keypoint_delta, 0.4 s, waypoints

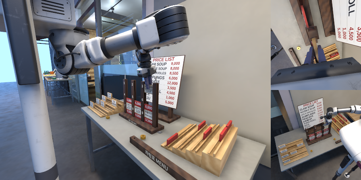R 83 123 770, 17 98 13, 78 -22 59, 14. Base. Camera 391, 0 18 98, 100 1 0

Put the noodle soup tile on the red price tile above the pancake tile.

R483533486536493528539476530 B500500500
